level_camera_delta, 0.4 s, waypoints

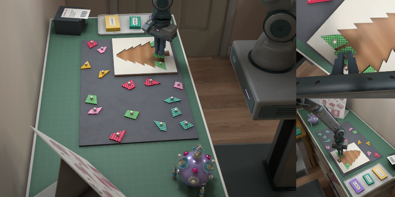R 67 869 1229, 1 100 1, -85 0 52, 8. Camera 924, 2 67 74, 100 -3 0

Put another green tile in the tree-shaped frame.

R500511501500500500497
